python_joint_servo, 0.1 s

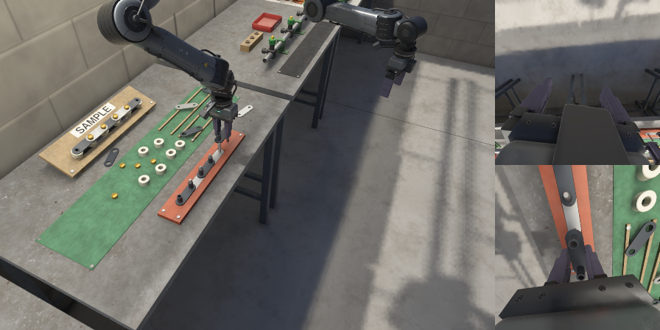R joints 25 67 -92 118 -34 -45 10, 159 -298 929, 0 -1 -100, -96 -27 0, 30. L joints 17 -2 -7 84 0 -101 7, 526 186 1041, 0 0 -100, 0 -100 0, 94. Torso joints 686. Base. Camera 831 -975 1726, -45 54 -71, 76 65 2
right.servo_j([0.436, 1.169, -1.611, 2.052, -0.587, -0.792, 0.183])
right.gripper.move(0.030)
left.servo_j([0.294, -0.036, -0.120, 1.461, 0.001, -1.757, 0.125])
left.gripper.move(0.094)
torso.move(0.686)
base.move(0.000, 0.000, 0.000)

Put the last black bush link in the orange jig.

right.servo_j([0.433, 1.163, -1.612, 2.041, -0.579, -0.788, 0.177])
right.gripper.move(0.000)
